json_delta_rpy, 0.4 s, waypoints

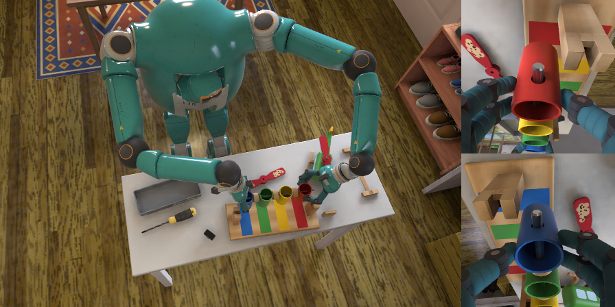R 509 76 141, 3 30 -95, -100 10 0, 36, tips 0 -27 145, 12 26 146, -12 26 145. L 526 283 133, -7 -50 -86, 99 -10 -2, 38, tips 0 27 145, 12 -28 146, -12 -27 146. Base. Camera 853 -122 1238, -42 15 -90, 23 97 6

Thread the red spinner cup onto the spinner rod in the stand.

{"right": {"position": {"x": 31.2, "y": -0.7, "z": -3.8}, "rotation": {"roll": -0.8, "pitch": 0.1, "yaw": 0.3}, "grip": 0.17, "thumb": {"thumb_x": 0.0, "thumb_y": 34.7, "thumb_z": -15.9}, "index": {"index_x": 0.0, "index_y": -24.9, "index_z": -7.4}, "middle": {"middle_x": 0.0, "middle_y": -29.0, "middle_z": -13.0}}, "left": {"position": {"x": 31.4, "y": -2.9, "z": -2.4}, "rotation": {"roll": 0.3, "pitch": 0.2, "yaw": 0.2}, "grip": 0.18, "thumb": {"thumb_x": 0.0, "thumb_y": -21.2, "thumb_z": -7.5}, "index": {"index_x": 0.0, "index_y": 16.9, "index_z": -4.2}, "middle": {"middle_x": 0.0, "middle_y": 16.0, "middle_z": -4.1}}, "base": {"forward": 0.0, "left": -0.2, "turn_left": 0.0}}
